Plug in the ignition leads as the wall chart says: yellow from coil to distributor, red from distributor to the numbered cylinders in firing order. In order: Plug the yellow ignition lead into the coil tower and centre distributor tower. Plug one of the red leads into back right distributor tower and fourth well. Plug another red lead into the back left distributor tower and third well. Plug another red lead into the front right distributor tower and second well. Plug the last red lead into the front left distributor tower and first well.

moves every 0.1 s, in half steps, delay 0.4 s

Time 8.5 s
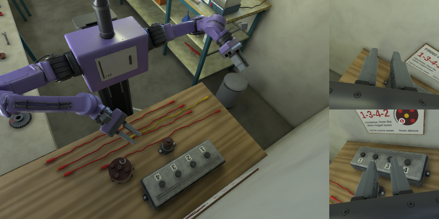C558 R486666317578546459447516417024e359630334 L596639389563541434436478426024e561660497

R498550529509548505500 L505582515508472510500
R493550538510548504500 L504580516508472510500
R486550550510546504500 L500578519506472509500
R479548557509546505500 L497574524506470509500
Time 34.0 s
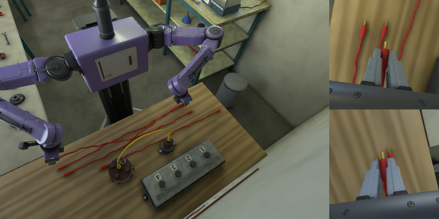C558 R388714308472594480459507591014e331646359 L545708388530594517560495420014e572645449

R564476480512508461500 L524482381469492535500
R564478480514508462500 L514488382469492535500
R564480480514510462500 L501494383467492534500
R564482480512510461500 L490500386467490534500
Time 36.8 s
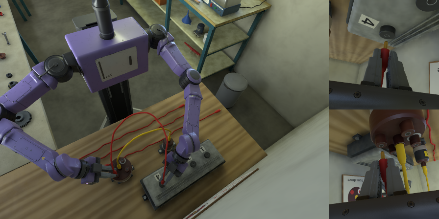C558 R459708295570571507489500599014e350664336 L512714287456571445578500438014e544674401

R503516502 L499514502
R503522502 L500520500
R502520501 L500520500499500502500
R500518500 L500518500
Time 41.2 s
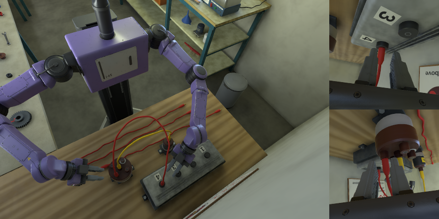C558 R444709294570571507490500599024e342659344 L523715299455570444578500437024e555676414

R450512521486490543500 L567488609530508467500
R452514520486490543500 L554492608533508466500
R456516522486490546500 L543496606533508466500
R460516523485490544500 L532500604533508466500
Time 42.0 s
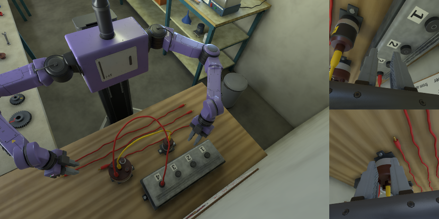C558 R418709299538593501479507598024e334652354 L548708335477592468572494431024e570661436

R470524526486490543500 L492518598534508464500
R470526526486490543500 L484522598532508463500
R472526527486490543500 L478526597531508465500
R472526527486490543500 L471530597531508465500
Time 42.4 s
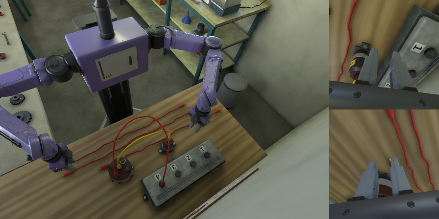C558 R411712304512599494471509595024e335652353 L552709353496599485568492427024e572655443

R473530526486490543500 L465534596533508466500
R473532526486492543500 L462536594531508465500
R476534523486492543500e529544471 L458542592531508465500
R476538523486490543500 L456546588531508465500
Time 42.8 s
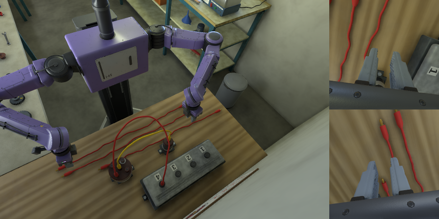C558 R406716308487598486463509592024e337654350 L549713370517599503562492422024e572650445

R479542522487490541500 L456552579530506467500
R480544518486492538500 L460554569529506468500
R482544510488492535500 L470554557526506473500
R485542505489494529500 L481552542521506478500
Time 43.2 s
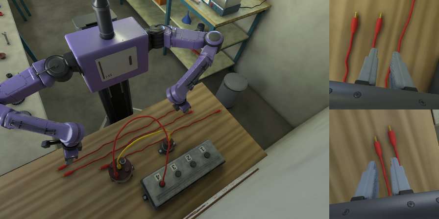C558 R401722313464590476456506590024e341659345 L543719386537591519557494418024e571648441

R490532501492494521500 L492540525514504485500
L497524512508502491500
hold
hold
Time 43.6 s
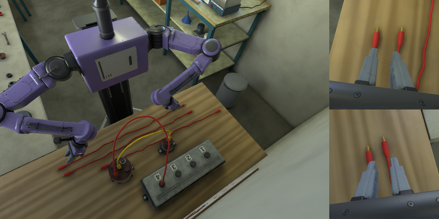C558 R398729316445577467450502587024e346667340 L536729399555577532553498415024e567650426

hold
R483510490 L515508509
R466522479 L531518522501498503500
R452532471 L543530529501496503500
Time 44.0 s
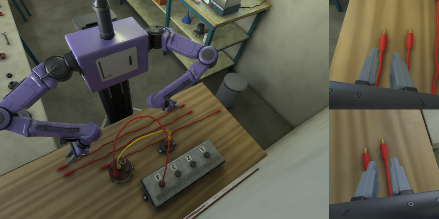C558 R396733316439570463448500585024e350670338 L535734402561571536551500414024e563652420

R454536472 L542536531
R461538476 L536538525500496500500
R469538481 L527536517
R478534486 L519532511
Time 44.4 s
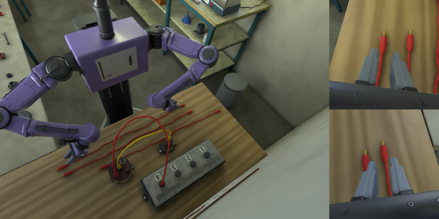C558 R394735315439570463448500585024e348669339 L537735404561571536551500414024e565653422

R486526492501498498500 L512526507
R493516496 L509516505
hold
hold
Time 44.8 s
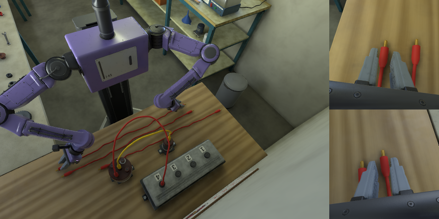C558 R387742310439570463448500585024e344668342 L544742408559571538554501416024e568656428

hold
hold
R500502500500500500476 L502502501500500500476
hold
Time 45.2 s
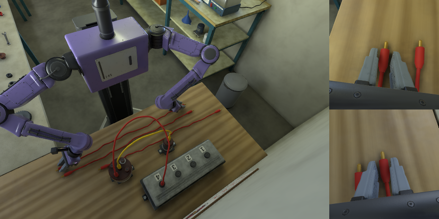C558 R385745309440571463447500585024e344669343 L545745409559571538553500415024e568657429

hold
hold
hold
L499502502
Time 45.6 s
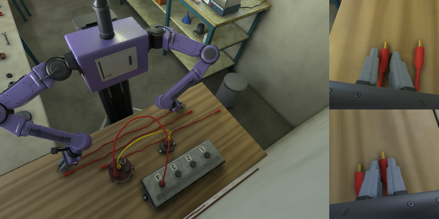C558 R385745309440571463447500585014e344669343 L546745409559571538553500415015e568657429

R500498500 L499498502
R500480500 L499480502
R502458501 L497458501
R505440503 L495442497
R507438507 L490440496
R507458504 L493456496
R503480502
hold
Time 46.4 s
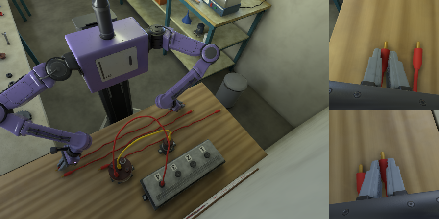C558 R385742309440571463447500585014e343667343 L545742409559571538553500415014e568655430

hold
hold
R507470497504500493500 L504476493494498506500
R514440492511498486500 L508450484488498512500
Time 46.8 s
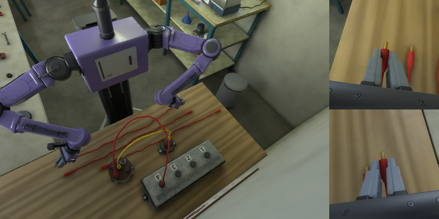C558 R386734310440571463447500585014e342664344 L544734409559571538553500415014e569650431

R529412483516498477500 L517428468481494519500
R542404474521496473500 L526422457479494522500
R556404462524496468500 L536422440475492525500
R566408449525496466500 L542426427474492527500
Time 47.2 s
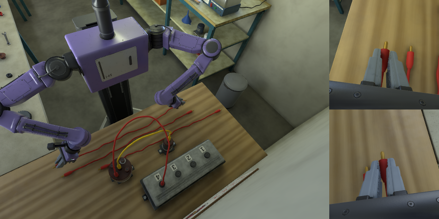C558 R386733310441572463447500585014e342664344 L544733408559572538554500416014e569650432

R576420441526496465500e530510469 L546432418474492527500
R581430437526496465500 L546438413473492528500
R584442436527496463500 L545444411472492527500
R586448436527496463500 L544450409471492529500
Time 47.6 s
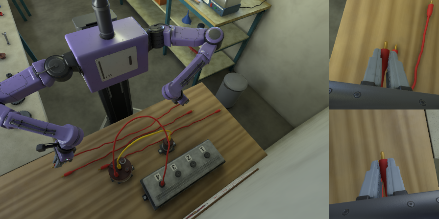C558 R393717306453584471446498584014e339658346 L548720401547583530557497418014e572644445

R586458436527494463500 L540456407472492527500
R588466437526494465500 L537462408471492529500
R589476439525496464500 L531468407471492529500
R591482443525496464500 L529474407471492529500
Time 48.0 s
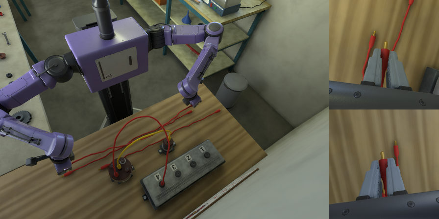C558 R406704295473595486443496582014e346660339 L556708387531593518562495422014e572643453

R591490448525496464500 L520480409471492529500
R590496452526496465500 L518484410471492529500
R591502459526496465500 L509488412471492529500e499528467
R591506466527496463500 L505492412471490529500
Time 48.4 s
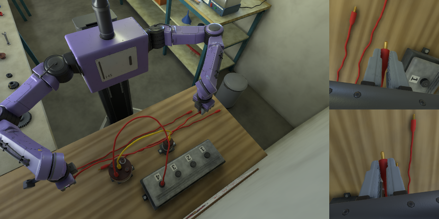C558 R422697284495600502440495580014e358662330 L563701370513599502567493426014e572644451

R593510477527496463500e580506481 L496498415471490529500
R593514486526498465500 L488502416471490529500
R596516500526498465500 L478508416471492529500
R597520515526498465500 L473510418471492529500
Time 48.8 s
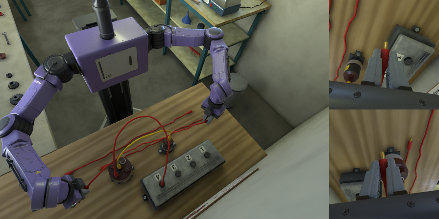C558 R438696276517597519436496577014e373664324 L566698354496599486572493430014e572647446

R603522535525496466500e553526502 L463516419471492529500
R601522553523494470500e538524502 L453520420472490530500
R582516562517482480500 L439526420472490530500
R555514564509468489500 L427528420473492528500
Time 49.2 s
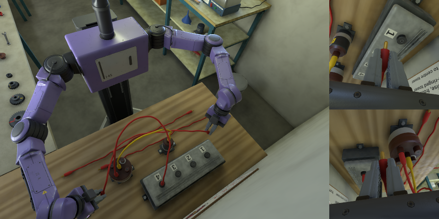C558 R454697273536586535434497575014e387666321 L565697339480593468576494436014e572653441

R525512562502458497500 L419534422478494521500
R508510559501456498500 L414538426483496516500
R494512555500456500500 L412540430
R488514554502458501500 L414540433495498504500
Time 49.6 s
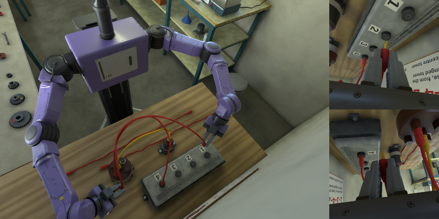C558 R472701280549572549430500571014e396669321 L558700325467581452581498441014e570660435

R484516549502460501500 L426538441
R483518543500466500500 L438536448
R483520539500472500500 L455530458
R483520532499480502500 L469524467
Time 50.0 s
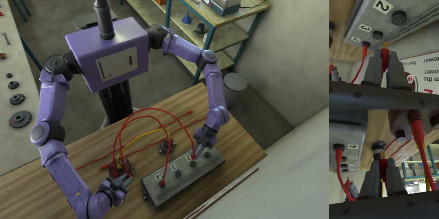C558 R475703291536571561414501551014e400668321 L545706312460571442582500443014e566667427

R487514520499488502500 L481514481
R493506507500494500500 L491508492
hold
hold
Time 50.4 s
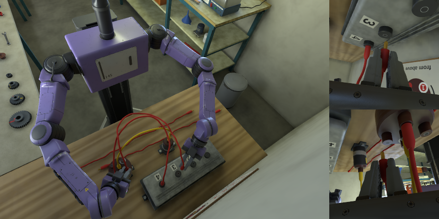C558 R472706299522571567405500531014e400668321 L533712302460571442583500444014e560670418

hold
R499500502
hold
hold
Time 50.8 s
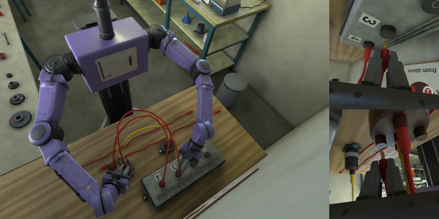C558 R471708301518571568403500526014e399668321 L531714299460571441583500444014e558671415

hold
R502508501502500501500 L502506501
R502518504 L502514501499500502500
R502524504 L500520500
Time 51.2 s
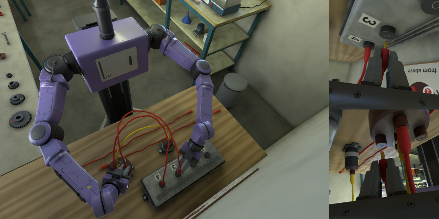C558 R471708301518571568403500526014e399668321 L531714299460571441583500444014e558671415

R501522503 L500520500
R500518500 L500518500
R497516501 L500516500
R499514502
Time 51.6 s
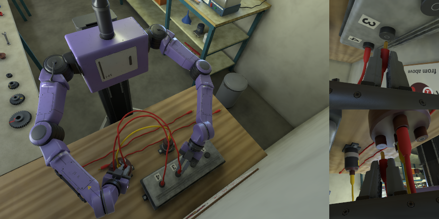C558 R471709301518570569403500526014e400669321 L531715299460571441583500444014e558671415

hold
R501508503502500501500 L500508500
hold
hold
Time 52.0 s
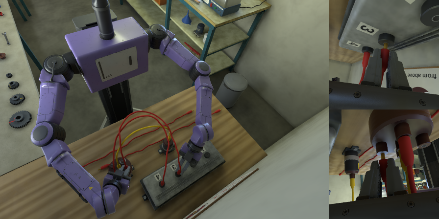C558 R471712301518570569403500526014e400670321 L531718299460570441583500444014e558673415

R502508501 L501522498505500503500
L503536499510500504500
R503508499 L501548498511500497500
L501548498512500488500
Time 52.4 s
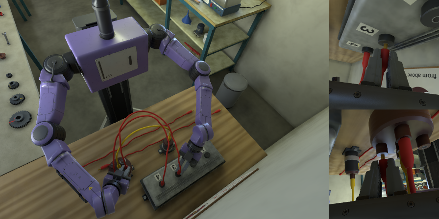C558 R471712301519570569404500526014e400670321 L531718299460570441583500444014e557673415

L500550500507500485500
R504510498 L502548501501500491500
R504522498498500499500 L504544500498500499500
R502534497495500497500 L506540501501500505500
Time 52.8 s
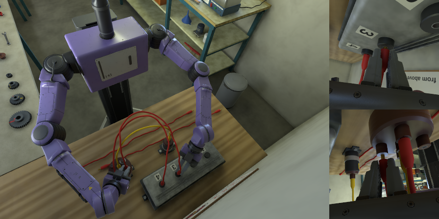C558 R471712301519570569404500526014e400670321 L531720299458570442583502444014e556674414

R504540498493500500500 L505526499
R504540498492498509500 L502510497509502501500
R504542498496498514500 L502506497
R503540495502500513500 L502504497507500500500
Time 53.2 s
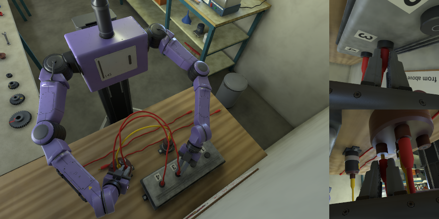C558 R471712301519570568404501526014e401671321 L531721299462570440583497444014e557675415

R501534494504500505500
R500530496503500499500 L501502498
R499520497499500497500
R500508500496502500500 L500500500
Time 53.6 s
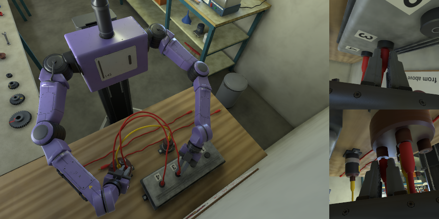C558 R471714301519572567404501526014e400671322 L531721299460569440583499444014e557675415

R501502503 L500496500
R501496503 L500494500502500501500
hold
R501494503500500500500
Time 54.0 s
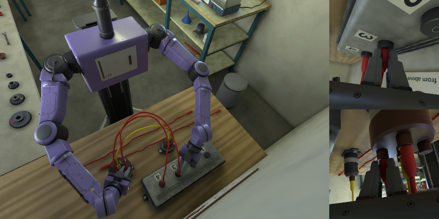C558 R471715301518569570403499526014e402671322 L531721299460570441583499444014e557675415

hold
hold
R501496503500500500510 L499494502497500501510
R501496503501500498506
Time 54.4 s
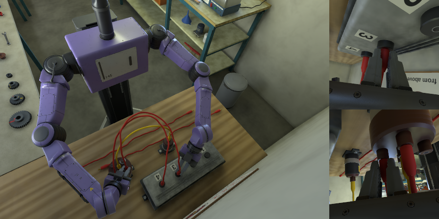C558 R471715301518570569404500526014e400671322 L531721299460570441583500444014e557674415

hold
L500494500500500500500
hold
hold
R499500497 L503502507
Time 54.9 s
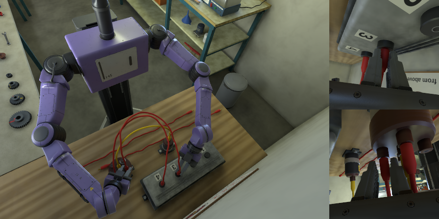C558 R471714301518570569403500526020e400671322 L531721299460570441583500444014e557674415

R498494480499510502500 L514496523
R499486460499522502500 L531486542
R504470437500534500500 L546476563
R511458425500540500500 L557470572
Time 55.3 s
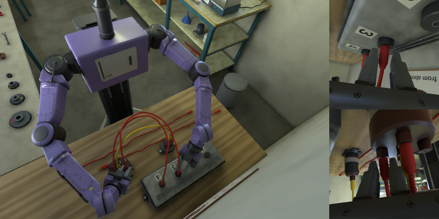C558 R471714302519570569404500526020e400671322 L531720299460570441583500444024e557674415

R518452429500544500500 L565466577501502498500
R520454440497546501500 L570466578506502494500
R513458452497548501500 L570466580513504487500
R498462457497546501500 L566470580521506480500
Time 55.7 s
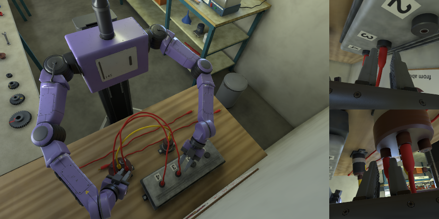C558 R471712296526570567407499536020e400670321 L536718305460570441583500444024e561673421

R462470455500536500500 L557476579525508475500e518458532
R427474455499524502500 L548482574528510473500
R393482460493512507500e428494503 L541488572529510471500
R375484475488506516500 L533492569528510470500
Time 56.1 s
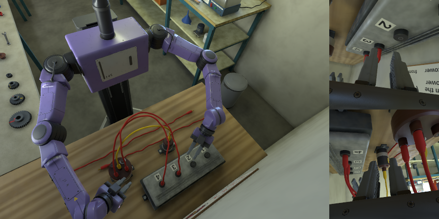C558 R474704284542571557420499560020e401668321 L547712318462573443582499443024e568668434

R368488494480504525500 L524496568528508470500
R370490514476504532500 L519498568528508470500
R378496531473504537500 L513500567528508473500
R391502541473502537500 L509504566528510473500
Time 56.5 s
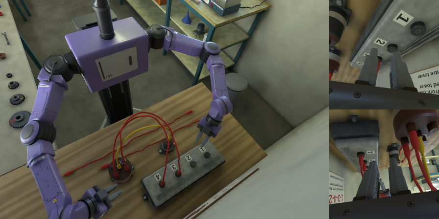C558 R464699277550572547432499573020e390667321 L556708332471586457579495439024e571661439

R403508548474502538500 L504508566529510471500
R411510553473504540500 L500510566528508470500
R419514556473504540500 L495512565528508470500
R427516558472504539500 L491514565527508472500
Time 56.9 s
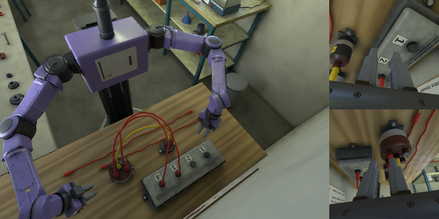C558 R444697277541584537434499575020e371665325 L560708342484594470575492434024e572655442

R436520559473504537500 L486518564527510472500
R441526558474504538500 L485520563528508473500
R448530558474504538500 L480524563529508471500
R455534555473504540500 L477526561529508471500
